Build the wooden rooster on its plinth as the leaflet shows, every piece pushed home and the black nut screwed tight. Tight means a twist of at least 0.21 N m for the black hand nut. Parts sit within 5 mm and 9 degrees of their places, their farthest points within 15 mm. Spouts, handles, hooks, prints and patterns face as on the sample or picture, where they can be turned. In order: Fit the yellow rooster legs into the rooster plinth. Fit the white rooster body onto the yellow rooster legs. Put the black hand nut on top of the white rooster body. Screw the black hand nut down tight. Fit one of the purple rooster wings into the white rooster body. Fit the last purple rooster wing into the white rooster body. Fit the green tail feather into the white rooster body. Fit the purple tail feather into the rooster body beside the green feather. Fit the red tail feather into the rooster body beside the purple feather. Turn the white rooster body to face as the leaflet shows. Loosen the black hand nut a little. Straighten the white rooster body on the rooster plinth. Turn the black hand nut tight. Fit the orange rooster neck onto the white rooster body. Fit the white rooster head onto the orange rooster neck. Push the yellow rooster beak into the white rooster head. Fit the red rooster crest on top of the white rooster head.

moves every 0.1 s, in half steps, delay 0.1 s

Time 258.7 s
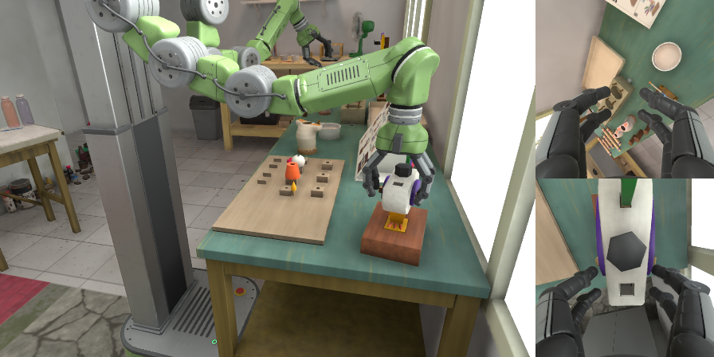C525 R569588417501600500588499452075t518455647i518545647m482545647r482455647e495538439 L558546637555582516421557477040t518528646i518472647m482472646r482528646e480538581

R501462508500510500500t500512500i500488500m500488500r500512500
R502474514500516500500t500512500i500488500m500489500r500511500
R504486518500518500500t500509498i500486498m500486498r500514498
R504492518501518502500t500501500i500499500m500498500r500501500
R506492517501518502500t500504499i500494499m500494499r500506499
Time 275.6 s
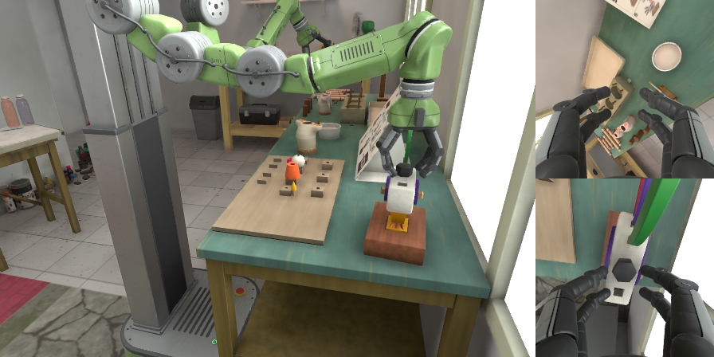C525 R575579424500600499599500490045t519470647i518530647m482530647r482470646e501529442 L558546637555582516421557477040t518528646i518472647m482472646r482528646e480538581

R499498498502480499500
R499500498500480500500
R499500498500478500500
R500498500500478500500
R499498498499480498500
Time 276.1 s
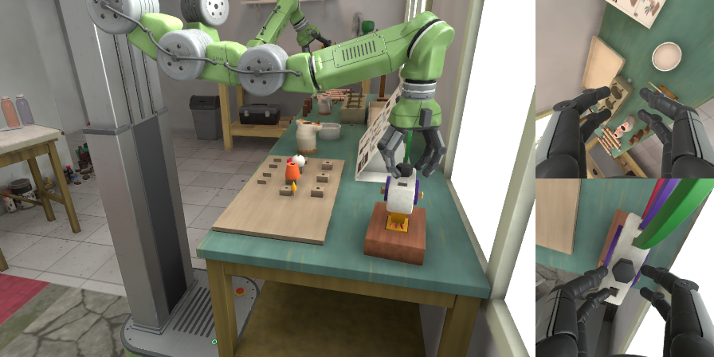C525 R576579424500600500600500509045t519469647i518530647m482531647r482470646e502528442 L558546637555582516421557477040t518528646i518472647m482472646r482528646e480538581

R499498498499480498500
R499500498500480500500
R499498498500482500500
R498500501500486500500
R498500501500492500500
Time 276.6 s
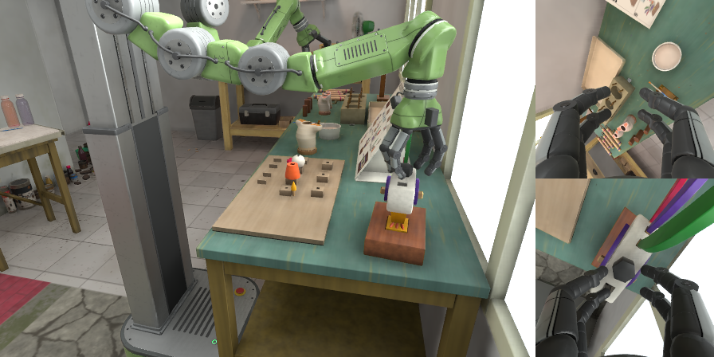C525 R577579424500600500596500526045t519469647i518530647m482531647r482470646e502528442 L558546637555582516421557477040t518528646i518472647m482472646r482528646e480538581

R497498499
hold
hold
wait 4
R496496499
hold
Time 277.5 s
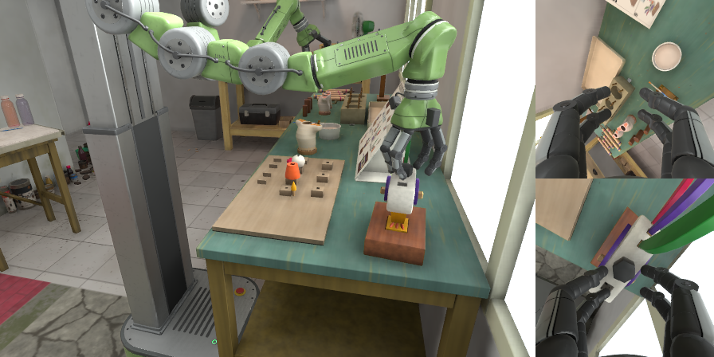C525 R577579424500600500595500530045t519469647i518530647m482531647r482470646e503527442 L558546637555582516421557477040t518528646i518472647m482472646r482528646e480538581

R497498499
hold
R497500499t500506500i500494500m500494500r500505500
R496504499500498500500t500511500i500489500m500488500r500511500
R496506499t500512500i500488500m500488500r500512500
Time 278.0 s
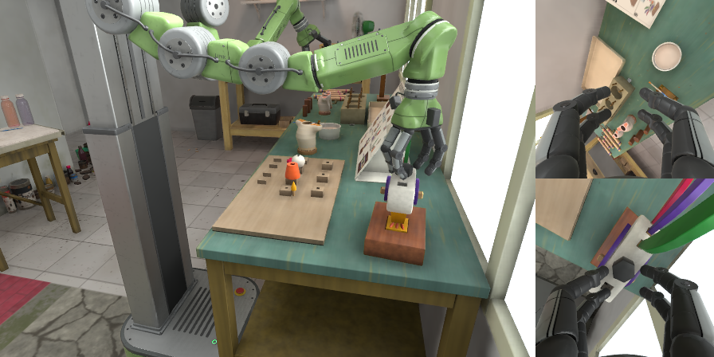C525 R578579424500600500595500530040t519472647i518528647m482528647r482471646e503527442 L558546637555582516421557477040t518528646i518472647m482472646r482528646e480538581

R496506499t500503499i500495499m500495499r500505499
R498504501t500513495i500480492m500481492r500519493
Rt500526487i500464481m500466481r500534482
Rt500534481i500455471m500458472r500541473
R496500499t500534481m500471480r500529480
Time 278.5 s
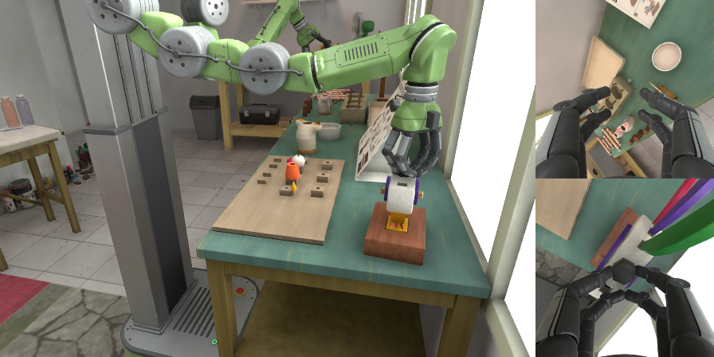C525 R577580424500600500595500531024t519479646i518519645m482505640r482495640e503527442 L558546637555582516421557477040t518528646i518472647m482472646r482528646e480538581

Rt500535481i500455471m500471481r500529481
Rm500472482
Ri500454471
hold
R496500499500510500500t500533483i500456473m500473482r500527482
R493500498500528500500t500532484i500457474m500474483
R489500499500550500500i500458475m500475483r500526483
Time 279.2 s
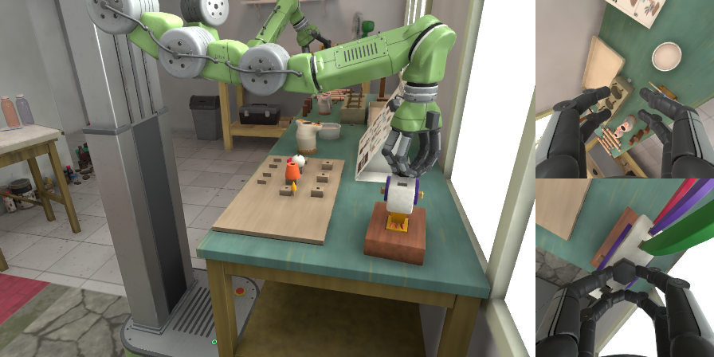C525 R577580424500600500596500528023t518480645i518519645m482504640r482495641e502528442 L558546637555582516421557477040t518528646i518472647m482472646r482528646e480538581

R487500498500568500500t500531485m500475484r500525484
R485500501502580499500i500458476m500476484
R484500503502584499500i500459477m500476485
R484500503500580500500t501530485r500524485
R487500504500574500500i500459477m500477485r500523485
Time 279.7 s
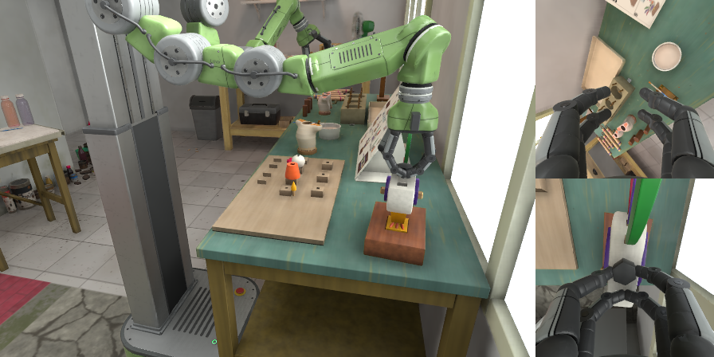C525 R575580424500600500595500470023t518480645i518520646m482504640r482495641e500529442 L558546637555582516421557477040t518528646i518472647m482472646r482528646e480538581

R489500506500568500500t501529486i500460478m500478486r500523486
R489500506500564500500t501528487m500478487r500522487
R491500505500560500500i500461479m500479487
R491500505500554500500r500521487
R493500504500542500500t502528487i499462479m500480488
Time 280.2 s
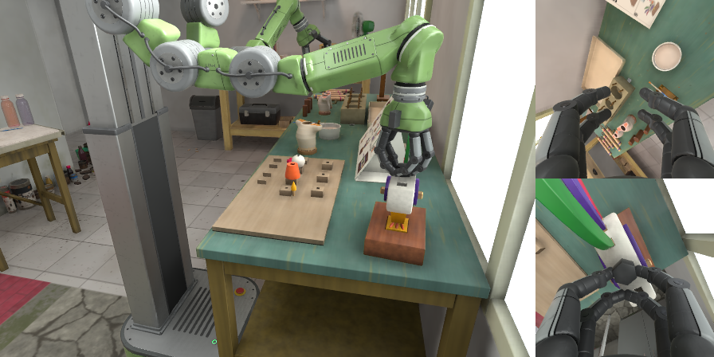C525 R573580426501600500563500422024t517480646i518520646m482504640r482494641e498529443 L558546637555582516421557477040t518528646i518472647m482472646r482528646e480538581

hold
R497502499501508502500t502527488i499462480r500520488
Ri499463481m500481489
R497500497500504500500t502526488i499463481r500519489
Ri498463481
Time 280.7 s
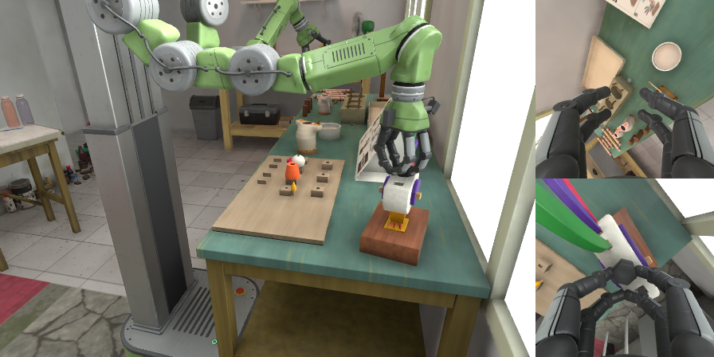C525 R572580427500600500548500412024t517480646i518520646m482504641r482494641e497528444 L558546637555582516421557477040t518528646i518472647m482472646r482528646e480538581

Ri498464481
R497500499500502500500t501514495i499480493m500490495r500510495
R497500499500500500500t499500500i500499500m500499500r500501500
Rt500499500i500501500m500501500r500499500
Rt500499500i500501500m500501500r500499500
Rt501499500i500501500m500502500r500499500
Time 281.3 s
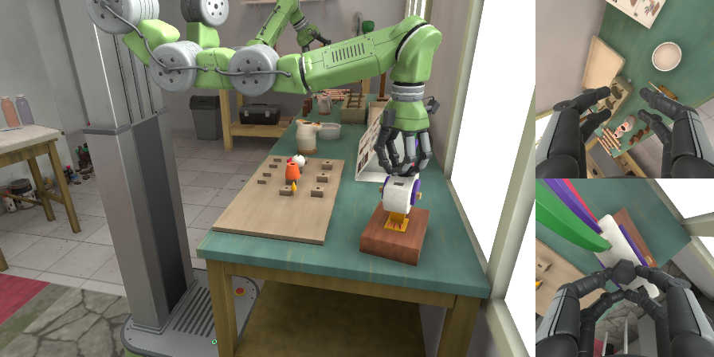C525 R572580426500600500549500413028t516478646i518522646m482506641r482493642e497528444 L558546637555582516421557477040t518528646i518472647m482472646r482528646e480538581

Rt500498500i500502500m500502500r500498500
Rt501491500i500509500m500516503r500485503
Rt501488500i500510500m500519504r500481504
Rt501493500i500507500m500519504r500482504
Rt501499500i500502500m500512502r500489502
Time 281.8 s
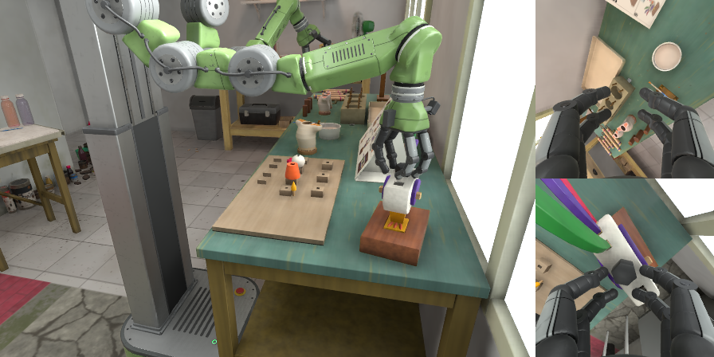C525 R572580426500600500548500412047t517468646i518530647m482521645r482478645e497528444 L558546637555582516421557477040t518528646i518472647m482472646r482528646e480538581

R496488499m500507501r500494501
R494472496
R486462488500498500500m500502501r500498500
R474460477500496500500
R458476493500488500500t500495500i500505500m500506500r500493500
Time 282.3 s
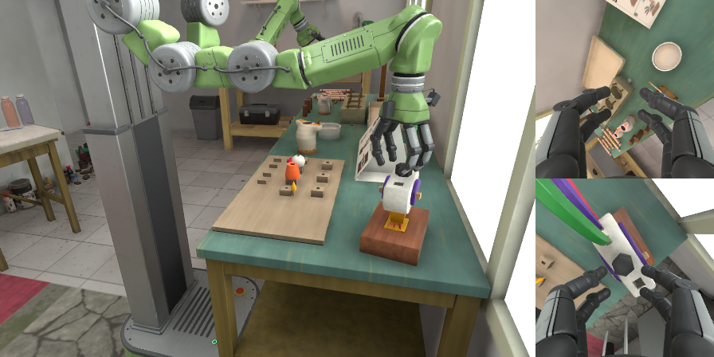C525 R571575425500600500549500413047t518469646i518531647m482530646r482470646e497526443 L558546637555582516421557477040t518528646i518472647m482472646r482528646e480538581

R446498535500476500500r500494500
R439516571501468502500i500505500m500505500
R438522588501466502500
R440524593501464502500
R440528593501464502500e441526545 Le502502499
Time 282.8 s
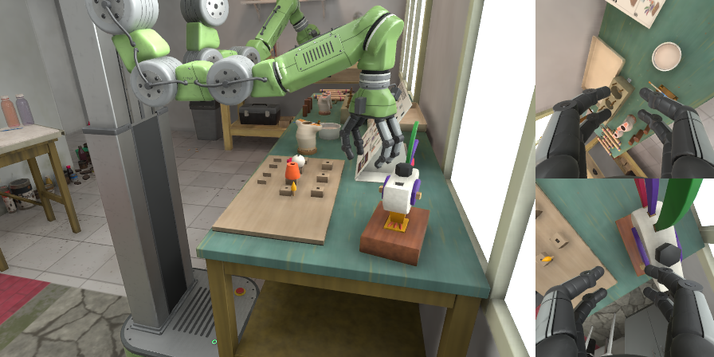C525 R557576438501600499568499426056t518464646i518536647m482536647r482464646e485534449 L558546637555582516421557477040t518528646i518472647m482472646r482528646e480538581

R439528591501464502500
R439526591501464502500
R439528591503464501500
R439526591503464501500
R439528591501464502500
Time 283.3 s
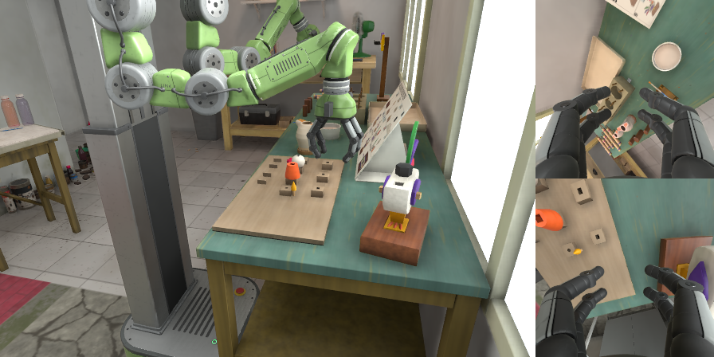C525 R542583462501600500587499452057t518464646i518536647m482536647r482464646e469541460 L558546637555582516421557477040t518528646i518472647m482472646r482528646e480538581

R440528593501464502500
R440530593501464502500
R441530591503466501500
R442534586503466501500
R445538581501468502500
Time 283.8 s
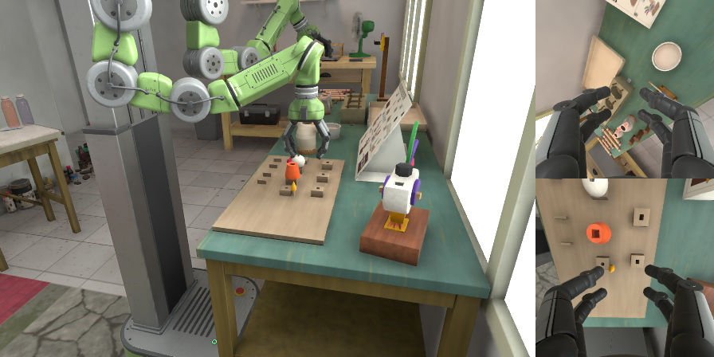C525 R527590486501600500598499481057t518464646i518536647m482536647r482464646e455547466 L558546637555582516421557477040t518528646i518472647m482472646r482528646e480538581

R454540566501474502500
R470538543502484499500e485526507
R483530520502492499500e492522502
R494514506e498512501
Re503502501 Le497490497
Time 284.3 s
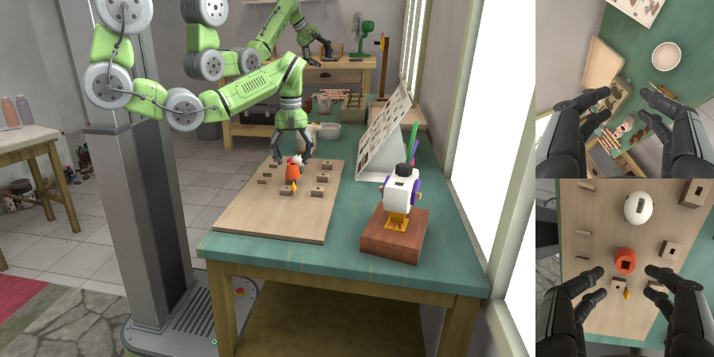C525 R519600498500600499600500498057t518464646i518536647m482536647r482464646e449554469 L558546637555582516421557477040t518528646i518472647m482472646r482528646e480539582

R497498499
hold
hold
R499512498
R499526498501500502500
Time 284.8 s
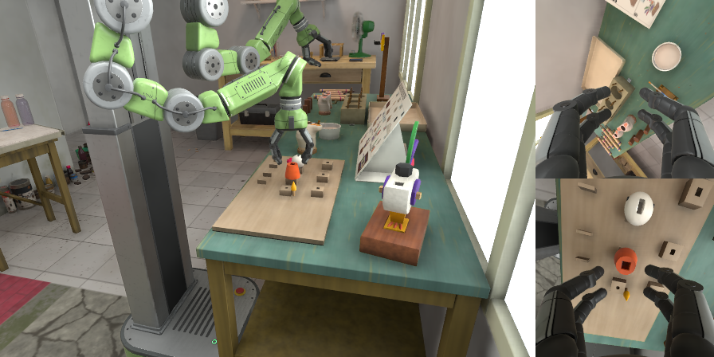C525 R519600498500600500600500498057t518464646i518536647m482536647r482464646e449554469 L558546637555582516421557477040t518528646i518472647m482472646r482528646e480538581

R499540498
R499548498t500503500i500497500m500497500r500503500
R497544499t500508500i500492500m500492500r500508500
R497532499t500512500i500488500m500488500r500512500
R497516499t500512500i500488500m500488500r500512500
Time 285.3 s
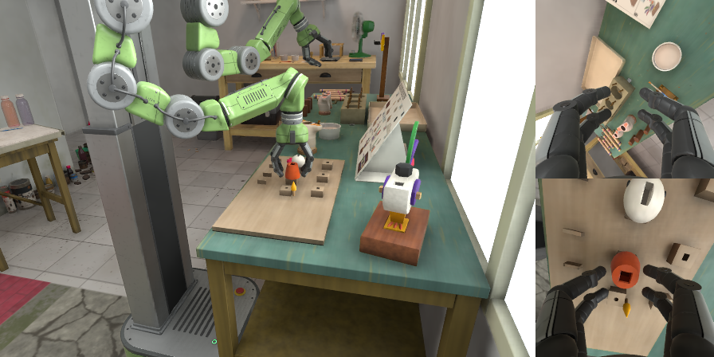C525 R519610498499600500600501498048t518469646i518532647m482532647r482468647e449558469 L558546637555582516421557477040t518528646i518472647m482472646r482528646e480538581

Rr500508500
Rt500513496i500481494m500483494r500517494
Rt500526488i500462482m500467483r500533483
Rt500535481i500450469m500458472r500542473
Ri500451471m500470481r500529481
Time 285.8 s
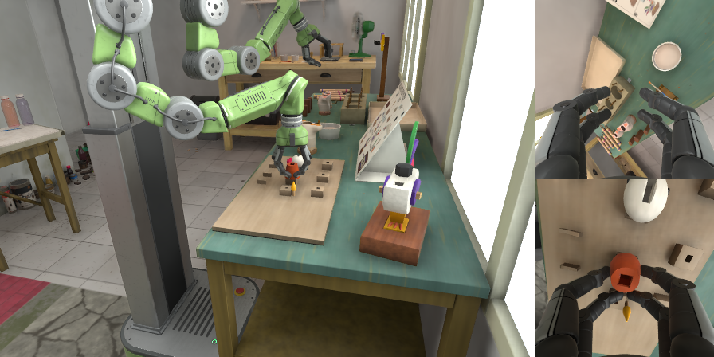C525 R519612498499600500600501498036t518475646i518527646m482506639r482495639e449559468 L558546637555582516421557477040t518528646i518472647m482472646r482528646e480538581

Rt500538481i500448469m500473484r500526484
hold
Rt500537482
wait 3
R499482498
R501464497500502500500
R508448485
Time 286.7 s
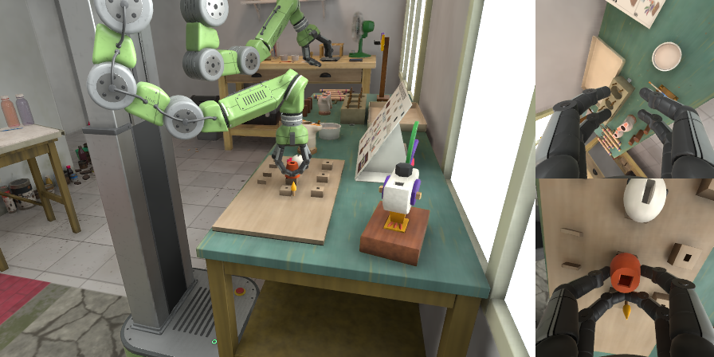C525 R519610498499600500600501498035t518475646i518526646m482504640r482495640e449558468 L558546637555582516421557477040t518528646i518472647m482472646r482528646e480538581

R517444467500502500500
R532448443500504500500
R541456426500506500500
R548458415499506498500
R551460412499506498500e541484482
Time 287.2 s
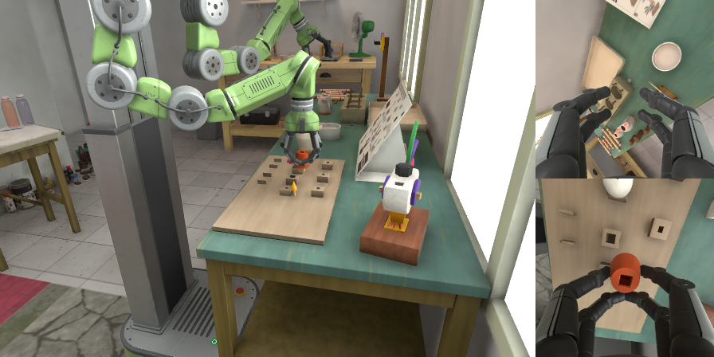C525 R526597486499600501600501494035t518475646i518526646m482504640r482495640e453552467 L558546637555582516421557477040t518528646i518472647m482472646r482528646e480538581

R552462407500506500500e546482481
R550462410500506500500e548476478
R550460410497506499500e553470474
R550462410497506499500e552466472
R550462408499506498500e553464470
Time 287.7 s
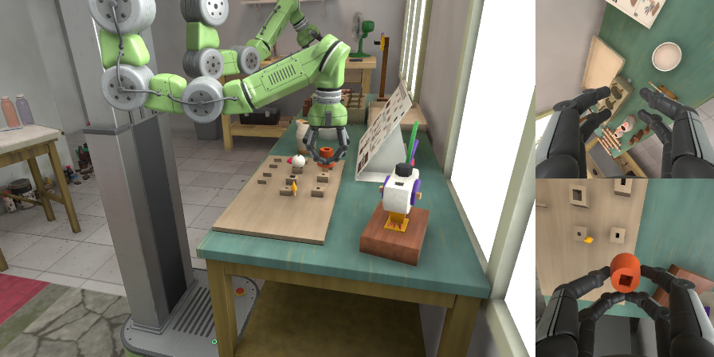C525 R540587462499600500599501489035t518475646i518526646m482504640r482495640e465546461 L558546637555582515421557477040t518528646i518472647m482472646r482528646e480538581

R550462410499506498500
R549464410499506498500
R549464412497506499500
R547464417497506499500
R545466420499506498500
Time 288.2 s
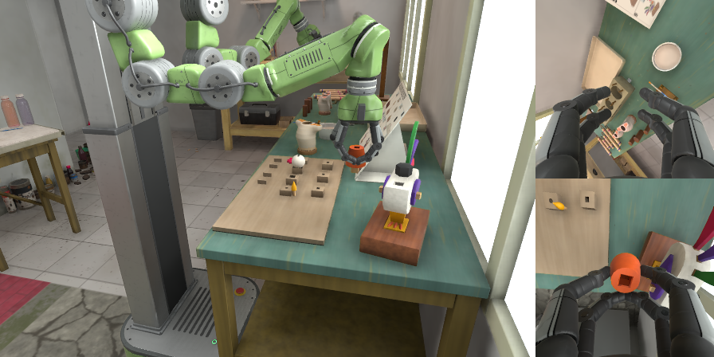C525 R554578439499600500599501483035t518475646i518526646m482504640r482495640e479536452 L558546637555582516421557477040t518528646i518472647m482472646r482528646e480537581

R542470423499506498500
R541474426
R538478431499504498500
R536482436499504498500
R527496449499504498500e533484472
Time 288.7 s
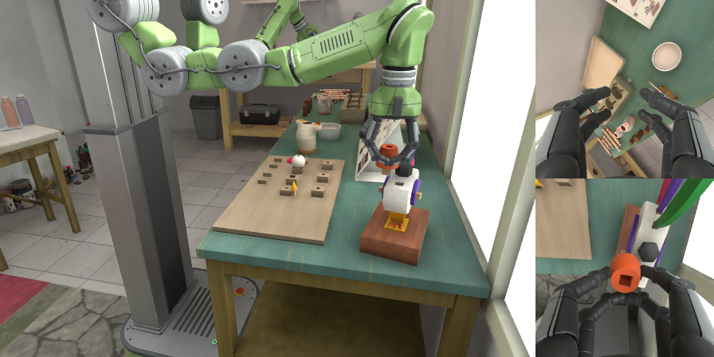C525 R565572420499600501598501479035t518476646i518526646m482504640r482495640e492526441 L558546637555582516421557477040t518528646i518472647m482472646r482528646e480537581

R520506464
R509510482497502499500
hold
R496500501499500498500
hold
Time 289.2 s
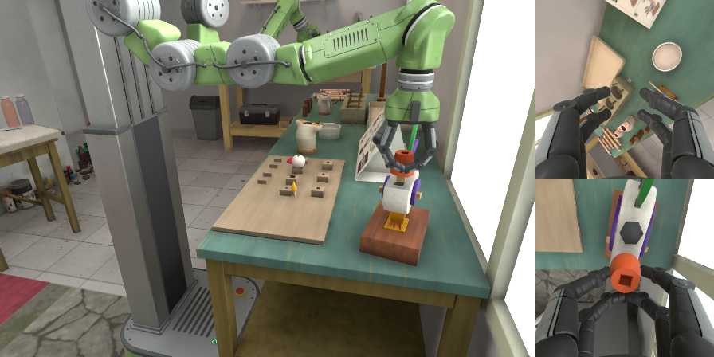C525 R569572413499600500597501477035t518475646i518526646m482504640r482495640e497523437 L558546637555582516421557477040t518528646i518472647m482472646r482528646e480538581

R496500501
R494508502499502498500
R492514502501504497500
R492514502
R494512500500502500500
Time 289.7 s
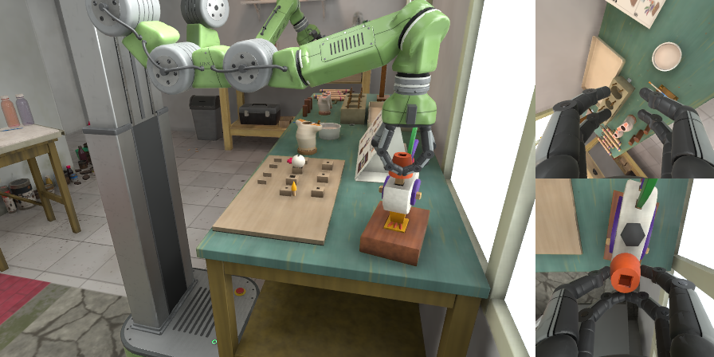C525 R569574414501600500597500476035t518475646i518526646m482504640r482495640e496525437 L558546637555582516421557477040t518528646i518472647m482472646r482528646e480538581

R496512499
R498514501
hold
hold
hold
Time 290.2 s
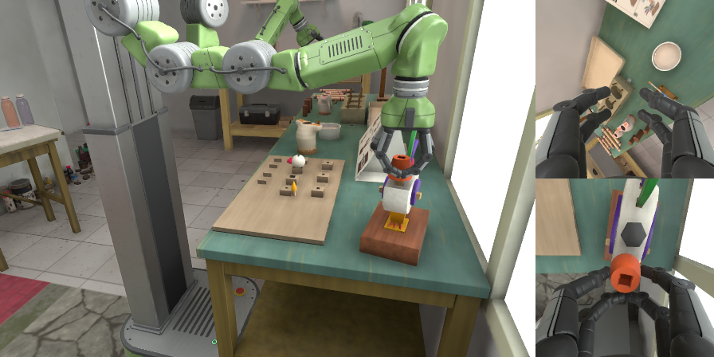C525 R569576414501600500597499475035t518475646i518526646m482504640r482495640e496526437 L558546637555582515421557477040t518528646i518472647m482472646r482528646e480538581

R497514499504500501500
R497520499506500500500
R497526499
R497532499503502501500
R498534501
R496536501
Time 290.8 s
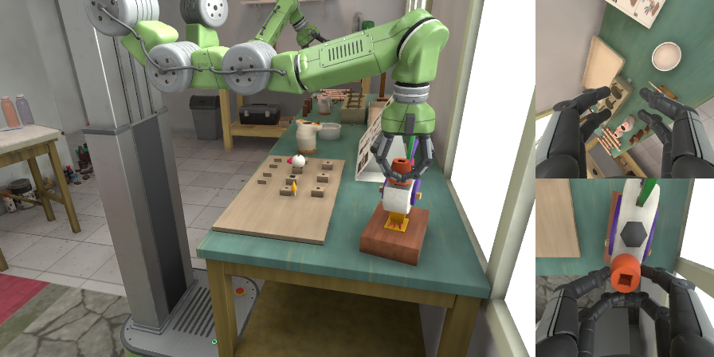C525 R569578413501600503597500475035t518475646i518526646m482504640r482495640e496527436 L558546637555582516421557477040t518528646i518472647m482472646r482528646e480538581

R496534501
R496536501
hold
hold
hold
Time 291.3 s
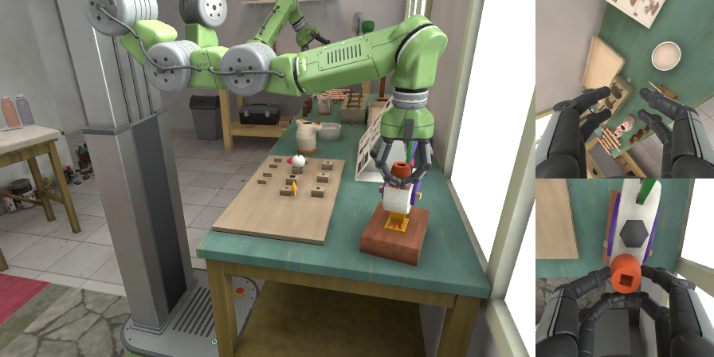C525 R569580413502600504597499475035t518476645i518527646m482504640r482495640e496527436 L557546637555582515421557477040t518528646i518472647m482472646r482528646e480538581

R496528501499500503500
R496520501500500500500
R496516501
R496514501
R496522501498500501500
